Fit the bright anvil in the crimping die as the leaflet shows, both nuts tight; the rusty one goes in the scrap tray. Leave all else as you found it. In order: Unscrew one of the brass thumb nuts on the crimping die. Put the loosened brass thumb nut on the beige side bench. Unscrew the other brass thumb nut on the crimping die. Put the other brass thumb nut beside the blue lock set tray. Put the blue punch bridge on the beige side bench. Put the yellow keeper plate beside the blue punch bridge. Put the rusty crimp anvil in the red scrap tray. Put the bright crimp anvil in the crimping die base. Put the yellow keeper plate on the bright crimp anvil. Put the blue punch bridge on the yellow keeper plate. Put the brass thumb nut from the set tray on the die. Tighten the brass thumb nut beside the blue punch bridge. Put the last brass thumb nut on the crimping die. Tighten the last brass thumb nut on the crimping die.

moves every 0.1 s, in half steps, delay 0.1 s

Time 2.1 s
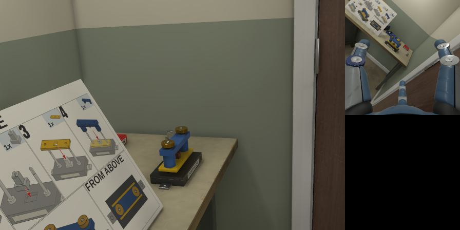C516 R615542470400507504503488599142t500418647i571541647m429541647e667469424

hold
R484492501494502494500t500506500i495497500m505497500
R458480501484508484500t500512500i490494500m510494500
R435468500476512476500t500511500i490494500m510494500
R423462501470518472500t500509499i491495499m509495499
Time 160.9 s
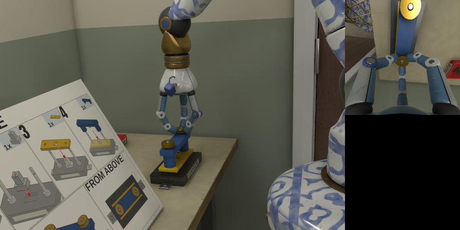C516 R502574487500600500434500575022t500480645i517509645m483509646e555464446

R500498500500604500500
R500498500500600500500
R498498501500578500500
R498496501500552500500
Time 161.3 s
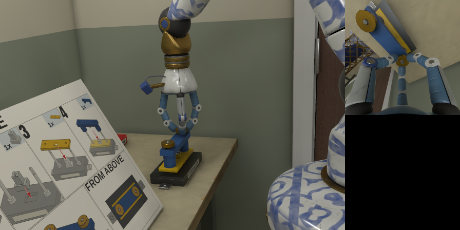C516 R502574487500600500501500600022t500480645i517509645m483509646e552464443

R498498501500538500500
R498498501500534500500
R498496501500534500500
R498498501500536500500
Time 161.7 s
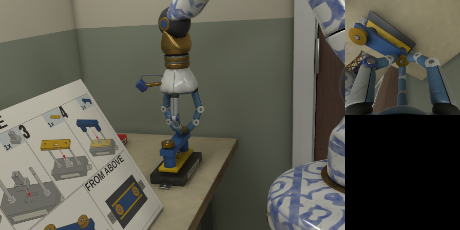C516 R502574487500600500530500595022t500480645i517509645m483509646e551464441

R498498501500536500500
R498496501500534500500
R498496501500526500500
R498498501500518500500
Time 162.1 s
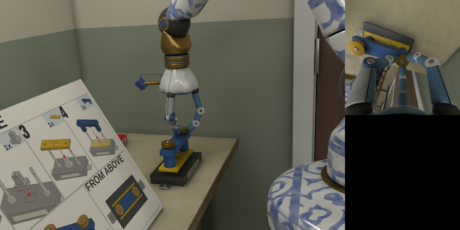C516 R502574487500600500553500585022t500480645i517508645m484510646e550464440

R498498501500512500500
R498496501500512500500i470488480m526481480
R498496501500512500500
R498498501500512500500
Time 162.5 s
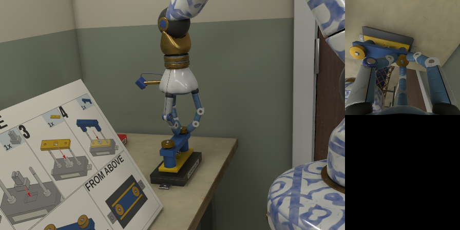C516 R502574487501600500561499579022t500480645i517508645m484510646e549464439

R498498501500512500500
R498496501501512502500
R498496501501512502500
R498498501500512500500i469489480m525479480
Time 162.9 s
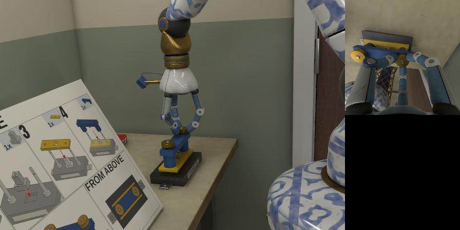C516 R502574487500600500568500573022t500480645i518508645m484510646e549464439

R498498501500512500500
R498496501500512500500
R498496501500512500500e504500505
R498498501500512500500
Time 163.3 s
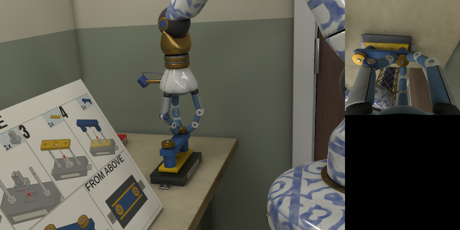C516 R502574487500600500574499567022t500481645i518508645m484511646e548464439

R498498501500512500500
R498498501500512500500i469490480m525478480
R498498501500512500500
R498496501500512500500
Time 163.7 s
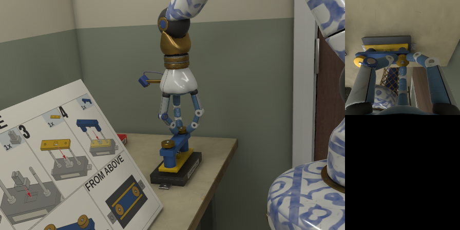C516 R502574487501600500579499561022t500480645i518508645m484511646e549464439

R498498501500512500500i468491480m524477480
R498498501500514500500
R498496501500514500500
R498498501500512500500
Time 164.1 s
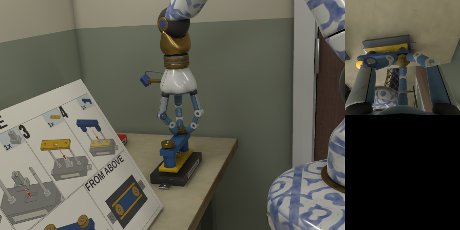C516 R502574487501600500584499553022t500481645i518508645m484511646e548464439

R498498501501512502500
R498498501501514502500t501521488i468492480m524476479
R498498501500514500500
R498498501500514500500
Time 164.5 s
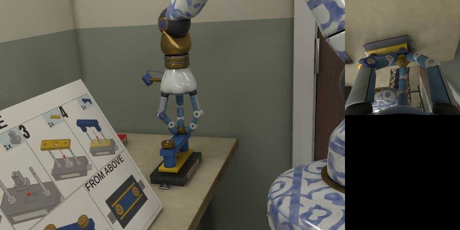C516 R502574487500600500589500546023t500480645i518508645m484511646e548464438

R498498501500512500500t501521489i467493480m523475480
R498496501500512500500
R498498501500514500500
R500500500500498500500t501521489m523474479
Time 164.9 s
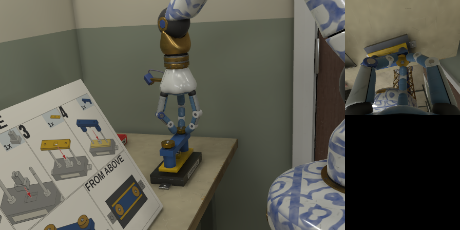C516 R502574487500600500592499539023t500481645i517508645m484511646e548464438

hold
R500500500500498500500
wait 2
Rt501518491i471494484m520477483
R500498500500500500500t500508497i488496495m510491495
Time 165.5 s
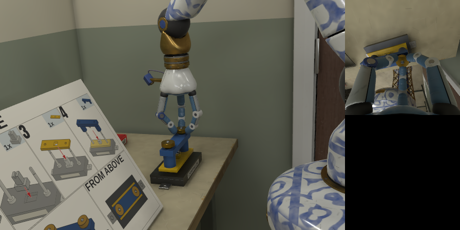C516 R502574487500600500591499541023t500481645i517508645m484510646e548464438

R500500500500498500500t500499500i500500501m500500501
R500496500i501501500m499500500
R500480500503498503500t500499499i501501499m499500499
R499460498504494507500t500502499i498500499m501498499
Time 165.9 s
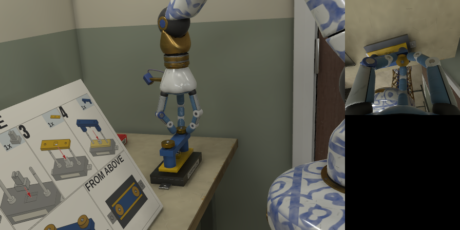C516 R502573487500600501591499542027t500478645i520509646m482512647e548464438

R501452496511486513500t500499500i500501500m500500499
R501456496516482518500t500491501i507505500m492504500
R501456496519480521500t500484502i512508501m486507501
R500456494519478521500t500481502i516510501m483509501
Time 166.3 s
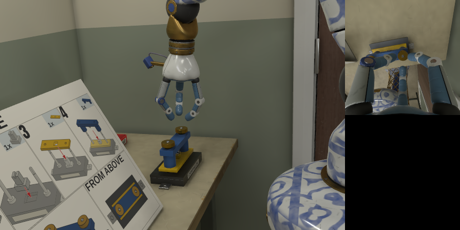C516 R501564486489599509586505552035t500474645i522512646m479513646e556459432

R498458492521478519500i513508501m487507501
R497458490522478518500t500493500m492504500
R494458489522480518500i504503500
R494460489524480517500
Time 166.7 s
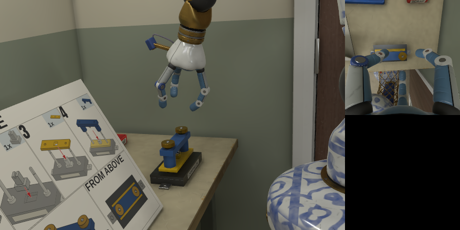C516 R500554485473594521575507566068t500458647i536520647m464521647e567454424

R494462487524480517500
R494462487524480516500
R491460486526482515500
R491462484528482514500
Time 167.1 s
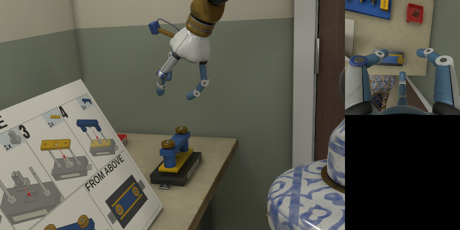C516 R498546482458585532564502577070t500457647i537522647m463521647e577452416

R490464482528482514500
R491464484528484514500
R489470485525486513500
R489478487520490510500
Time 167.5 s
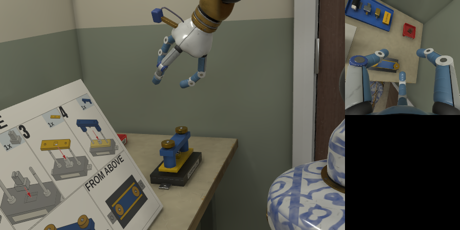C516 R496537479445572543554492584070t500457647i537522647m463521647e585452409

R493488492510494505500
hold
hold
hold
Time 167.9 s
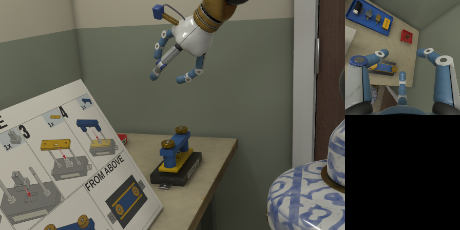C516 R495535478441567545551488585070t500457647i537522647m463521647e588452406

hold
hold
hold
R501500502
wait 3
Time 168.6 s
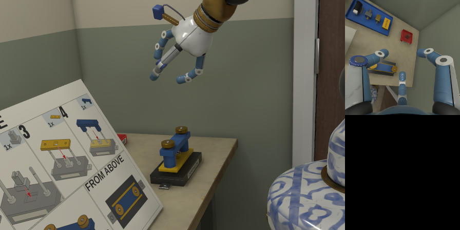C516 R495535478441567545551488585070t500457647i537522647m463521647e588452407

hold
hold
hold
hold
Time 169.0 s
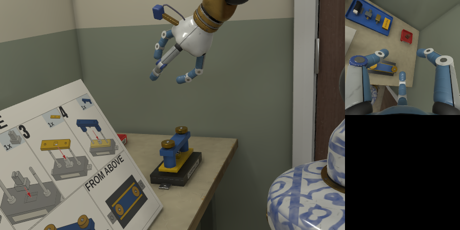C516 R495535478441567545551488585070t500457647i537522647m463521647e588452407

hold
hold
hold
hold
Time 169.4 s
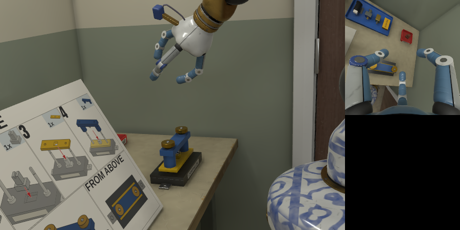C516 R495535478441567545551488585070t500457647i537522647m463521647e588452407

done
